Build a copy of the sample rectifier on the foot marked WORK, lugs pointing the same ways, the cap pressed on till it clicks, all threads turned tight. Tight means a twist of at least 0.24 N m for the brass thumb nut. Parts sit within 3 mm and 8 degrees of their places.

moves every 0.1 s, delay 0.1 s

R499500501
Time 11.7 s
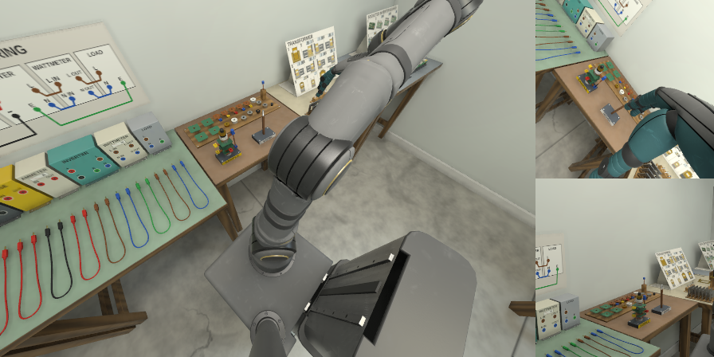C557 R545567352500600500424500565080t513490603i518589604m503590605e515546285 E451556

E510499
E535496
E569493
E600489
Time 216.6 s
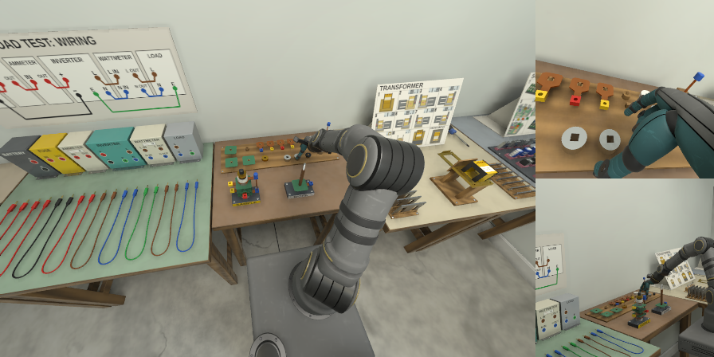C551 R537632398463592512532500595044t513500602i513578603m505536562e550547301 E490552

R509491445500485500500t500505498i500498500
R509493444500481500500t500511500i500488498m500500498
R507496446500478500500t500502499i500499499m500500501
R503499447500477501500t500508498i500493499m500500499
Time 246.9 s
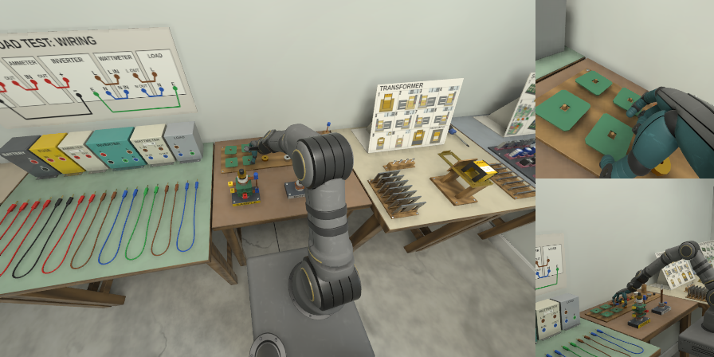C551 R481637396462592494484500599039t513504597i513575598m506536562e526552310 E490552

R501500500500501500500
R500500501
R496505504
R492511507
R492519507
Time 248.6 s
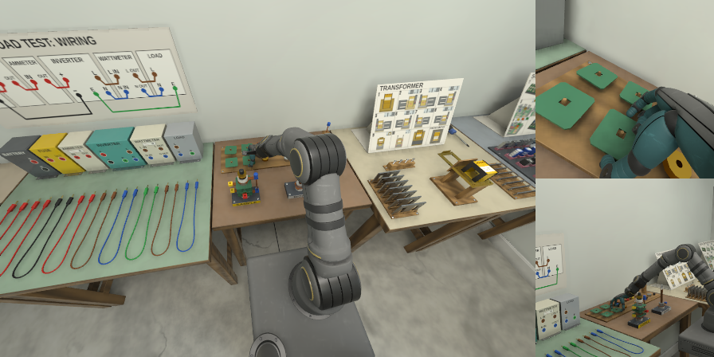C551 R479644398462592494485500599039t513504597i513575598m506536562e525556315 E490552

hold
Rt500504495i500495494
Rt501511493i501489493
Rt500502500i500499500
Rt500503500i500498501m500500498
Rt499502501i500497501m500500497
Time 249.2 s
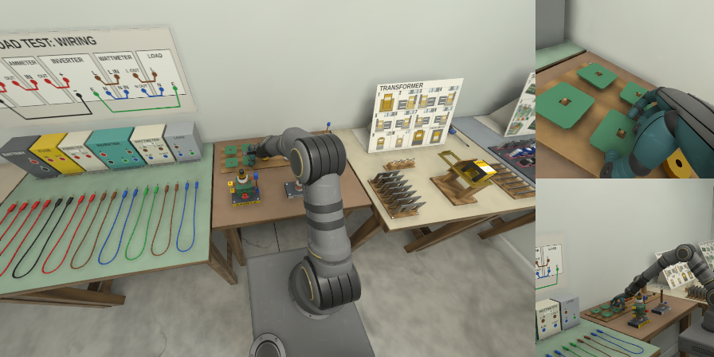C551 R479644398462592494485500599032t513509594i513570595m506536562e525556315 E490552

hold
Rt499503499m500500497
Rt500504499i500496499m500500497
hold
Rm500500497
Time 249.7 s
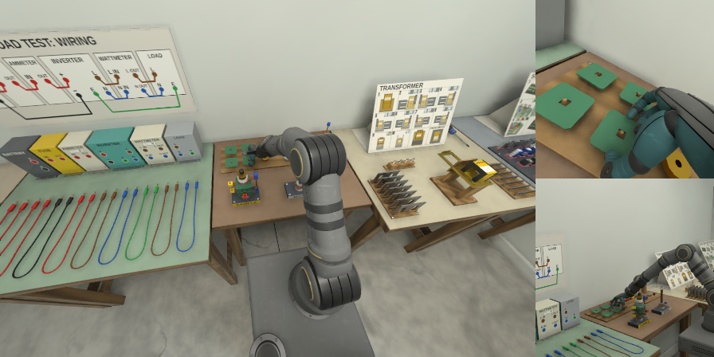C551 R479643398462592494485500599031t513509594i513570595m506536557e525556315 E490552

Rt500505499i501495498
Rm500500497
R501499501
R501496501
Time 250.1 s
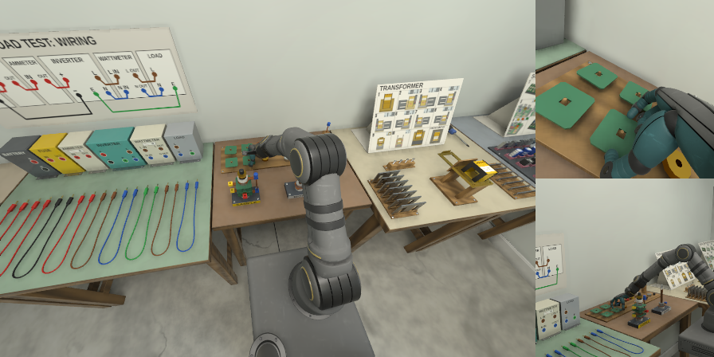C551 R479644398462592494485500599031t513509593i513570594m506536554e525556315 E490552

R501495500
R500496500t500505499m500501499
hold
hold
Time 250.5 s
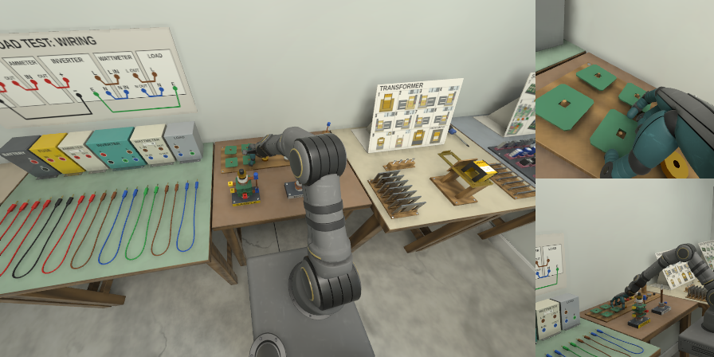C551 R479643398462592494485500599032t513509593i513570593m506537553e525556314 E490552

hold
R501496500
R501491500
R504483498
R507475495
R516467488
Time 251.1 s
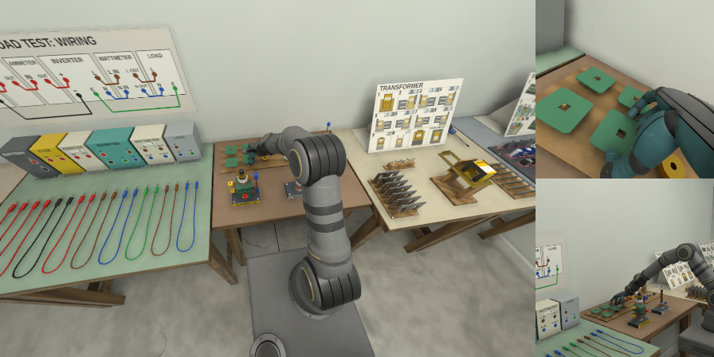C551 R479639397462592494485500599032t513509593i513570593m506537553e525553312 E490552

R523461482500499500500
R533459476
R539460472
R543462469
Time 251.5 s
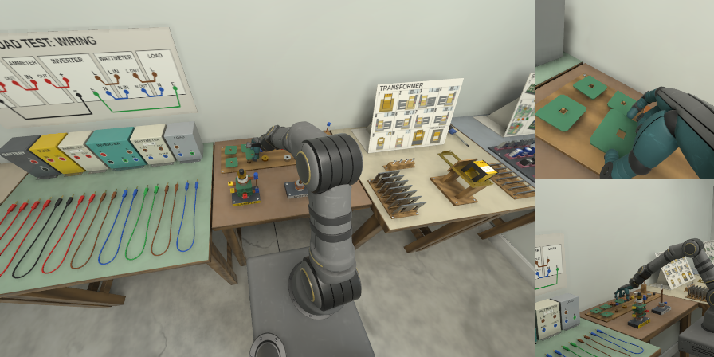C551 R487627391462592494485500599032t513509593i513570593m506537553e529546300 E490552

R545464467
R547466466
R549468466499499500500
R550470466
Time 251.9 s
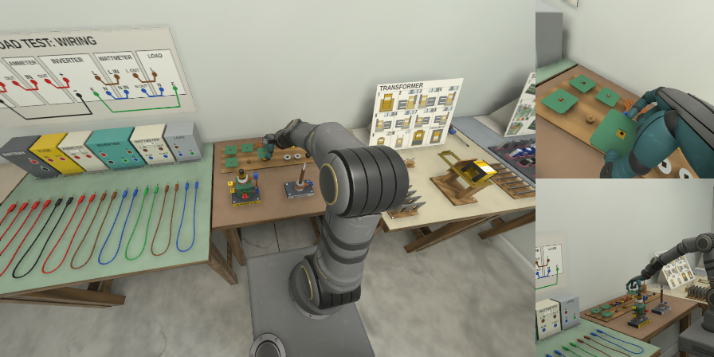C551 R502615381461592495485499599032t513509593i513570593m506537553e534540285 E490552

R550472466
R551475466
R550478466500499500500
R548484469
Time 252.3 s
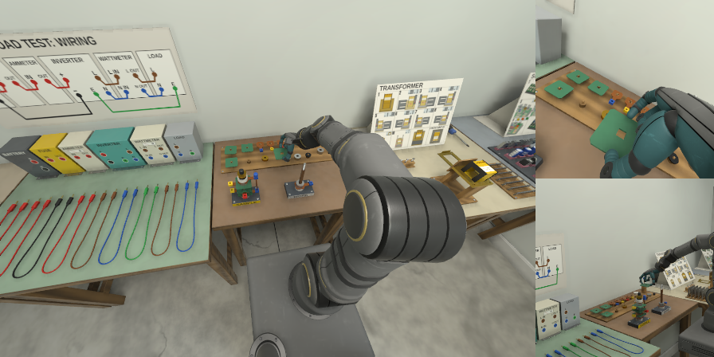C551 R518606370461592494484500599032t513509593i513570593m506537553e537539272 E490552

R543490473
R533500480
R522507486
R512509493
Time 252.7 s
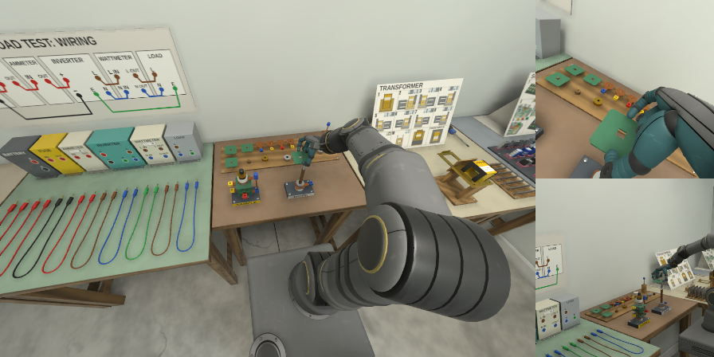C551 R531603361461592494483499599032t513509593i513570593m506537553e538539266 E490552

hold
hold
hold
hold
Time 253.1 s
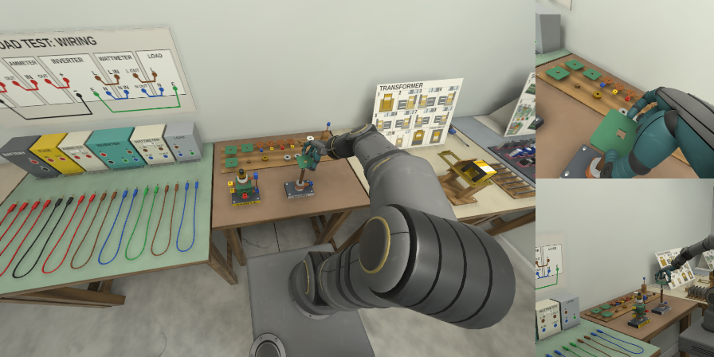C551 R533605360461592494483500599032t513509593i513570593m506537553e538539266 E490552

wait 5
R500502501
R500505501
R500510501
R500514501
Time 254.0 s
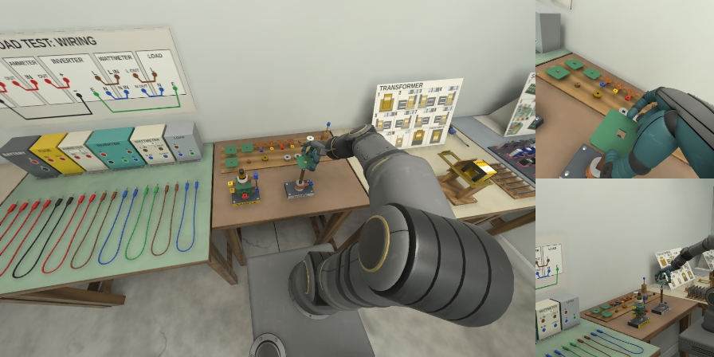C551 R533607360461592494483500599032t513509593i513570593m506537553e538539267 E490552

R500517501
R500519501
R501520500
R501520500
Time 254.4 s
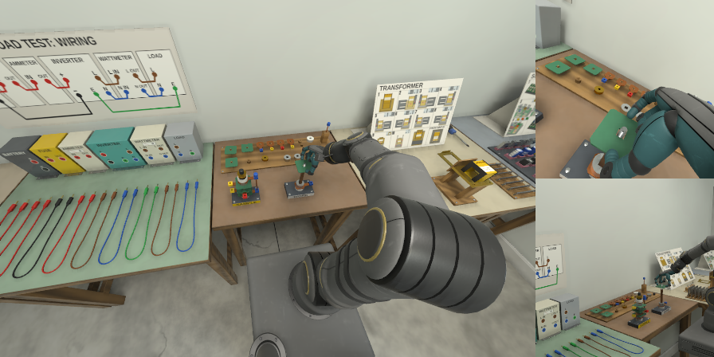C551 R533613360461592494483500599032t513509593i513570593m506537553e538539269 E490552

R501521500
R500522501
R500527501
R500532501
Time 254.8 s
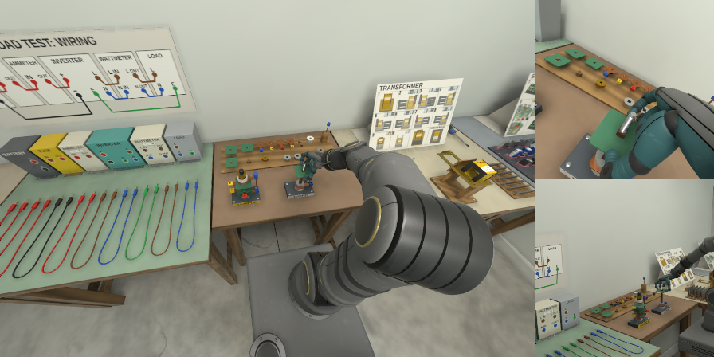C551 R533620360461592494483500599032t513509593i513569593m506537553e539539273 E490552

R500536500
R500537500
R500532500
R501525501
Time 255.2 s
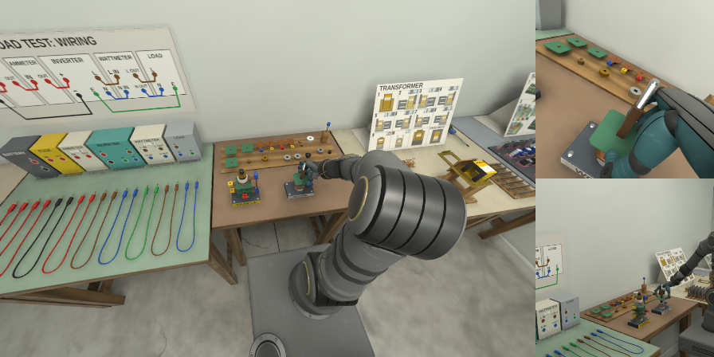C551 R533632360461592494483500599032t513509593i513569593m506537553e539540281 E490552

R501515501
hold
R500502500
hold
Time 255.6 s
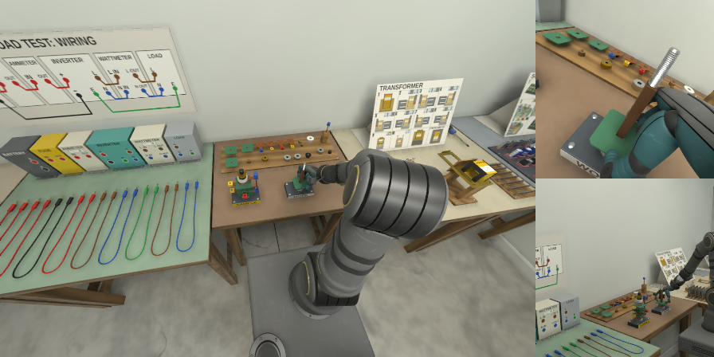C551 R533636360461592494483500599032t513509593i513569593m506537553e539540284 E490552

hold
Rt501506499i500495499
Rt502504501i499498503
Rt502499507i499506509m500500503
Rt499490511i499518510m500499506
